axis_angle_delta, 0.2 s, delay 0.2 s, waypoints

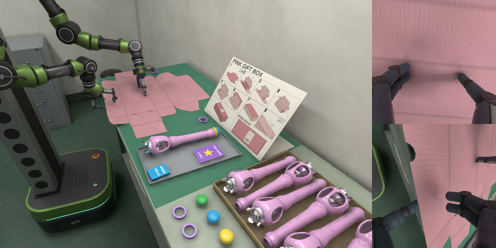R 344 -69 22, 57 4 -82, 82 5 57, 41, tips 0 -31 130, 12 28 131, -12 28 131. L 533 64 17, 1 1 -100, 7 -100 -1, 93, tips 0 55 145, 12 -55 146, -12 -55 146. Base. Camera 414 -1163 628, 25 77 -58, 95 -30 0

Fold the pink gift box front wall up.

right position: 2.6 -0.3 3.1; rotation: 0.62 -0.65 0.43 0.3; gripper: 4.0; thumb: 0.0 0.2 -0.1; index: 0.0 -0.1 0.0; middle: 0.0 -0.1 0.0
left position: -0.1 0.1 -1.0; rotation: -0.79 0.51 -0.34 1.0; gripper: 9.2; thumb: 0.0 0.2 0.0; index: 0.0 0.1 0.0; middle: 0.0 0.1 0.1
base: 0.0 0.1 0.0
